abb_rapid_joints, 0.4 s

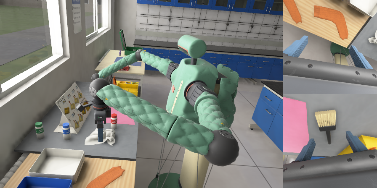R joints 99 72 -125 89 -87 89 -3, 630 -692 88, -42 -11 -90, 31 -95 -3, 82. L joints 109 71 -95 112 100 -99 42, 676 440 435, 0 0 -100, 0 -100 0, 110. Torso joints 761. Base. Camera 672 1207 978, -20 -89 -42, -98 18 8
T_ROB_R: MoveAbsJ [98.9,72.4,-124.7,88.9,-86.6,88.9,-3.5], vmax, fine, tool0;
T_ROB_R: g_MoveTo 81.9;
T_ROB_L: MoveAbsJ [109.4,70.7,-95.5,111.9,100.2,-99.1,41.8], vmax, fine, tool0;
T_ROB_L: g_MoveTo 110.0;
Set_torso [761.3];
Set_base [0.0,0.0,0.0];

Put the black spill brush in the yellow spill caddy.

T_ROB_R: MoveAbsJ [94.2,70.1,-123.0,86.2,-84.3,90.4,3.7], vmax, fine, tool0;
T_ROB_L: MoveAbsJ [109.5,70.8,-95.4,112.1,100.3,-99.1,41.9], vmax, fine, tool0;
Set_base [0.1,-0.1,0.0];
